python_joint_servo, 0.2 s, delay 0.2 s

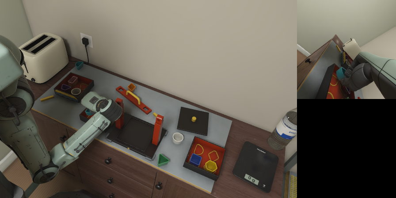R joints 31 -6 130 61 -109 -83, 429 13 895, 37 19 -91, 18 94 28, 0, tips 19 44 149, 23 59 149, 8 54 75, -13 51 67. Torso joints 611. Base. Camera -177 -501 1798, 64 25 -72, 42 -90 7
arm.servo_j([0.533, -0.101, 2.266, 1.071, -1.903, -1.456])
arm.gripper.move(0.000)
arm.move_thumb(0.019, 0.044, 0.149)
arm.move_index(0.023, 0.059, 0.149)
arm.move_middle(0.008, 0.054, 0.075)
arm.move_ring(-0.013, 0.051, 0.067)
torso.move(0.611)
base.move(0.000, 0.000, 0.000)

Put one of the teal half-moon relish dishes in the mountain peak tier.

arm.servo_j([0.493, -0.160, 2.261, 0.965, -1.808, -1.462])
arm.move_thumb(0.024, 0.060, 0.144)
arm.move_index(0.024, 0.054, 0.147)
arm.move_middle(0.008, 0.053, 0.076)
